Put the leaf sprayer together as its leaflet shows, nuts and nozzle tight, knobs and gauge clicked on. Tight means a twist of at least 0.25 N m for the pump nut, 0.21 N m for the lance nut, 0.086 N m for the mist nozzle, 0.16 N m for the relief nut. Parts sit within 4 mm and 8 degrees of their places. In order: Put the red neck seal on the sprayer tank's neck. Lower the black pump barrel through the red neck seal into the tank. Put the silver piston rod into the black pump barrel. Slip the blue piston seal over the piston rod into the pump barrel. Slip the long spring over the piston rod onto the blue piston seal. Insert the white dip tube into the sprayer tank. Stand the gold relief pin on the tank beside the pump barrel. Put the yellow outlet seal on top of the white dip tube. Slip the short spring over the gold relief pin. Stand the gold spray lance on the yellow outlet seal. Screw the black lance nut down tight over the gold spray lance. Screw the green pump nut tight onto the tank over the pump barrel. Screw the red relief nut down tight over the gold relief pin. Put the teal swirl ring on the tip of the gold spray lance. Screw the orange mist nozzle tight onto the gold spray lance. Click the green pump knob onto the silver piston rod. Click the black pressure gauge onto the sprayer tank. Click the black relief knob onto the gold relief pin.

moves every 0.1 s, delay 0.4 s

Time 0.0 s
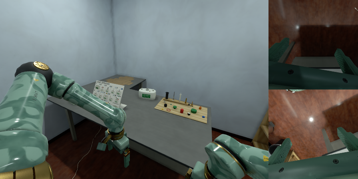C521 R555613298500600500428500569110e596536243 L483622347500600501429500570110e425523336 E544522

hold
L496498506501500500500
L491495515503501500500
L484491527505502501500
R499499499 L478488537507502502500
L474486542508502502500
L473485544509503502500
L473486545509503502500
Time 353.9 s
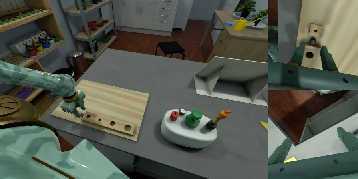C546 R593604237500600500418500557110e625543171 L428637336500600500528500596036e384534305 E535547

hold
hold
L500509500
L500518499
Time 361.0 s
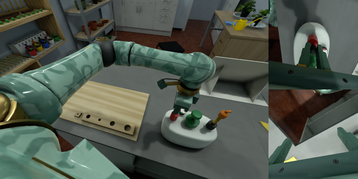C546 R593604237500600500418500557110e625543171 L546604317500600500538500592015e477549338 E535547

hold
hold
L499502499
L498504500
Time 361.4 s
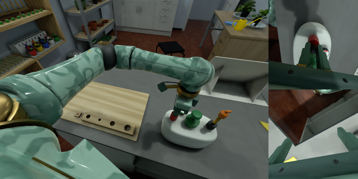C546 R593604237499600500418500557110e625543171 L546607317500600500538500592015e477552337 E535547

L499503500
hold
hold
L499505500
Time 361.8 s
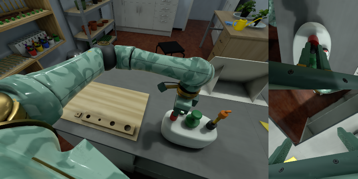C546 R593604237500600500418500557110e625543171 L546607317500600500538500592015e477552337 E535547

L499507499
L499509499
L499510500
hold
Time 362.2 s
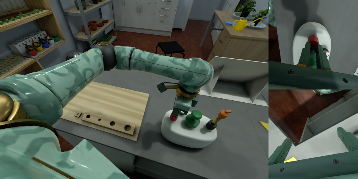C546 R593604237500600500418500557110e625543172 L546607317500600500538500592015e477553338 E535547

hold
L499505499
L499501499
L499499500
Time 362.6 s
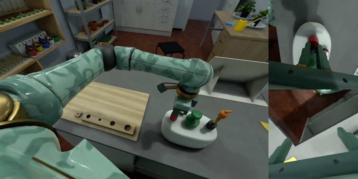C546 R593604237500600500418500557110e625543172 L546608317501600500538499592015e477553338 E535547

L499498500
L499497499
hold
hold
hold
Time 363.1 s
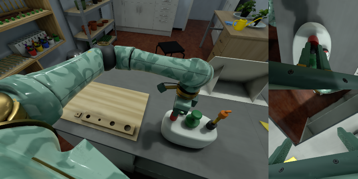C546 R593604237499600500418500557110e625543171 L546607317500600500538500592015e477552337 E535547

L500500500
L500502500
L499502500
hold
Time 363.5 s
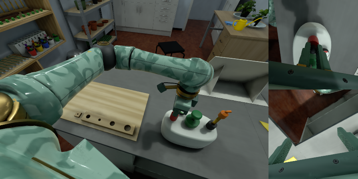C546 R593604237500600500418500557110e625543171 L546607317500600500538500592015e477552337 E535547

hold
L500502499500500500510
L500502499500500500509
hold
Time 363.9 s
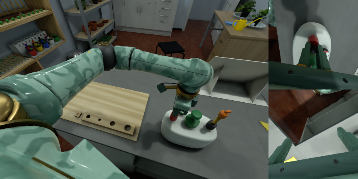C546 R593604237500600500418500557110e625543171 L546608317500600500538500592015e477552338 E535547

L499500500
L499498500
L499494500
L500489500
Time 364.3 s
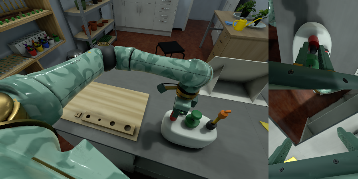C546 R593604237499600500418500557110e625543171 L546608317500600500538500592024e477553337 E535547

L500480500
L500472500
L499465500500500501500
L499461500
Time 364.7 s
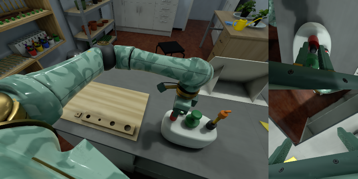C546 R593604237500600500418500557110e625543171 L546606317500600500538500592024e477551338 E535547

L500462500
L500468500
L500477500
L499485500
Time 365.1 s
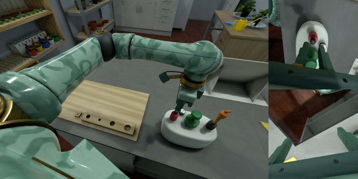C546 R593604237500600500418500557110e625543171 L546591317500600500538500592024e477540339 E535547

L499493499e499498500
Le500502500
L500500500
hold
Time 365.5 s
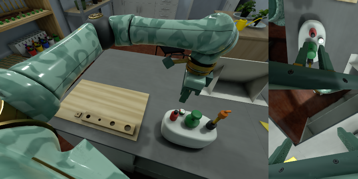C546 R593604237499600500418500557110e625543171 L546580317500600500538500592024e477532338 E535547

hold
hold
hold
hold
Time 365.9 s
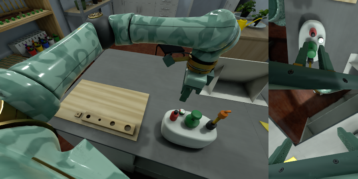C546 R593604237499600500418500557110e625543171 L546580317500600500538500592024e477533338 E535547

hold
hold
hold
hold
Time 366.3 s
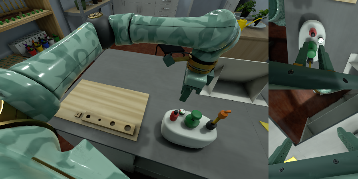C546 R593604237500600500418500557110e625543171 L546580317500600500538500592024e477533338 E535547

hold
hold
hold
hold
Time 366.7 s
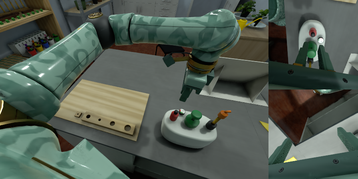C546 R593604237500600500418500557110e625543171 L546580317500600500538500592024e477533338 E535547

done
